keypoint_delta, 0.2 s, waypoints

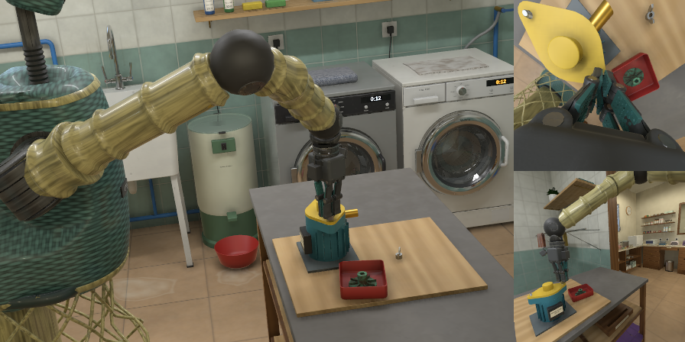R 112 759 1666, 0 100 0, 58 0 -82, 3. Camera 934, -3 36 93, 100 9 0

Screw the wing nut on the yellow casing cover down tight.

R501500501510500498488500499
